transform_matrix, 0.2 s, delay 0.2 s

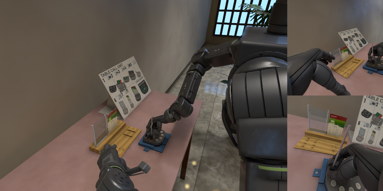R 406 -81 65, 10 43 -90, 97 -23 0, 17, tips 13 24 105, 20 54 105, 6 54 105, -8 34 53, -18 33 49. L 379 196 181, 9 -61 -78, -86 35 -36, 81, tips 13 10 103, 18 -89 104, 3 -89 105, -11 -90 102, -24 -88 86. Base. Camera 121 520 630, 43 -77 -47, -88 -48 0
right matrix: 0.208 0.973 0.099 0.406 0.875 -0.230 0.425 -0.081 0.437 -0.002 -0.900 0.065; gripper: 0.017; thumb: 0.013 0.024 0.105; index: 0.020 0.054 0.105; middle: 0.006 0.054 0.105; ring: -0.008 0.034 0.053; little: -0.018 0.033 0.049
left matrix: -0.495 -0.865 0.085 0.379 -0.709 0.345 -0.615 0.196 0.502 -0.364 -0.784 0.181; gripper: 0.081; thumb: 0.013 0.010 0.103; index: 0.018 -0.089 0.104; middle: 0.003 -0.089 0.105; ring: -0.011 -0.090 0.102; little: -0.024 -0.088 0.086
base: 0.000 0.000 0.000

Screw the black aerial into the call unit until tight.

right matrix: -0.329 0.930 -0.162 0.407 0.838 0.367 0.404 -0.082 0.435 -0.003 -0.900 0.067; gripper: 0.018; ring: -0.008 0.034 0.056
left matrix: -0.495 -0.865 0.085 0.379 -0.709 0.345 -0.614 0.196 0.502 -0.364 -0.784 0.181
